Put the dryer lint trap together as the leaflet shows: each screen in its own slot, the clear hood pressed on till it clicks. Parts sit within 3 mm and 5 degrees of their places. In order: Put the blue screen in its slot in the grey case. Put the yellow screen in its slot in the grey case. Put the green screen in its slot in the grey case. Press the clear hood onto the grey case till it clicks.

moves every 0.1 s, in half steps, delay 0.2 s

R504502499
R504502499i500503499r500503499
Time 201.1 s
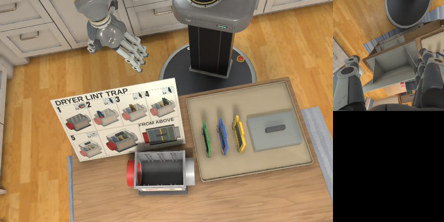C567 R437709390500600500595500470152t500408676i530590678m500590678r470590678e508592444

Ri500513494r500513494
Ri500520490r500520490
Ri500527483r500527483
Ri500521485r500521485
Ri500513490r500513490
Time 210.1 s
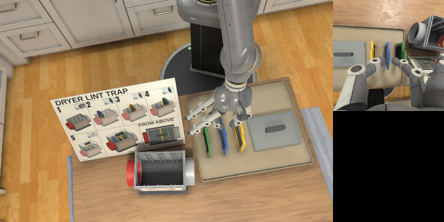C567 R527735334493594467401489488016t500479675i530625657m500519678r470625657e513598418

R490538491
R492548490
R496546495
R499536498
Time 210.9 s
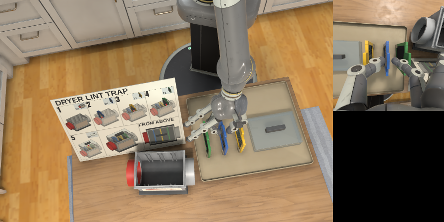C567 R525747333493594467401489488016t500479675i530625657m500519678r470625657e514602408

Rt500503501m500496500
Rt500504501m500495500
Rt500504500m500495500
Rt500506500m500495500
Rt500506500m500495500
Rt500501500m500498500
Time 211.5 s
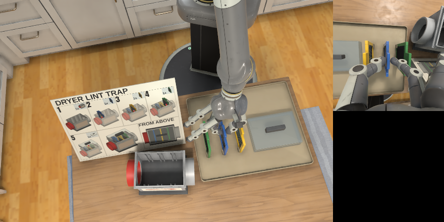C567 R525747333493594467401489488007t500483676i530625657m500514678r470625657e515602408

Rt500504498i500498502m500491496r500498502
Rt500509495i500493506m500483492r500493506
R499500498t500514493i500493506m500478489r500493506
R499484498i500492506r500492506
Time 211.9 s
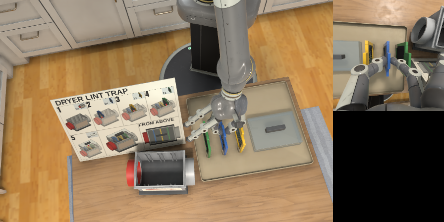C567 R525747333493594467401489489003t500485676i530624658m500512678r470624658e515602408

R499466498t500514494i500492506r500492506
R500448496i500492506m500479490r500492506
R500438494i500492505r500492505
R495424491i500492505r500492505
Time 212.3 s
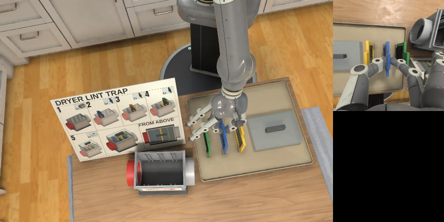C567 R525741333493594467401489489002t500486675i530613666m500511678r470614666e513600413

R487414488500502500500i500492505r500492505
R478410483i500492505r500492505
R472414476
R455428466502502499500
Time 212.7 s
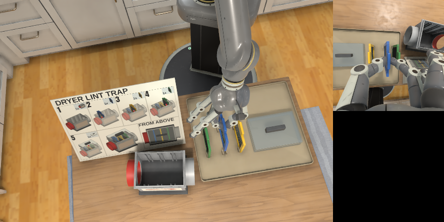C567 R522723331493594466401488490002t500486675i530604672m500511678r470604672e512595426

R437446453502504499500
R424470446502506499500
R418490441500506500500
R413500445500506500500
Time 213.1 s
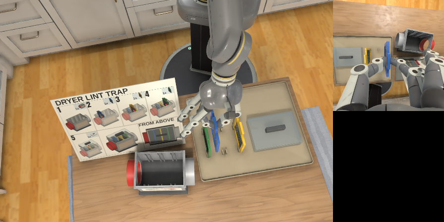C567 R511708324492594467401489492002t500486675i530599675m500511678r470599675e509595427

R411502452500506500500
R406502456498506501500
R408502460498506501500e467510491
R407502463
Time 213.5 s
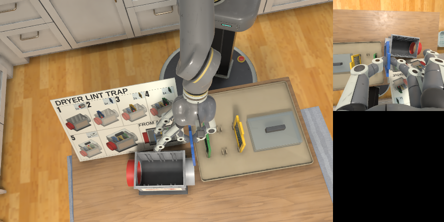C567 R492708313491594468401489496002t500486675i530599675m500511678r470599675e501599418

R410502466498504501500
R421502472500506500500
R433502476501506502500
R451500482499504503500
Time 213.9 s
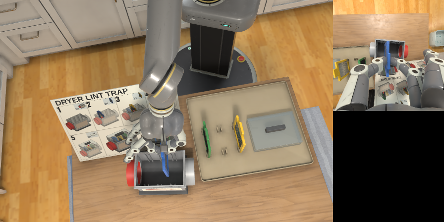C567 R471708305490594468401490500002t500486675i530599675m500511678r470599675e493603413

R467498487
R486496492
R498496494
R498500494501502502500
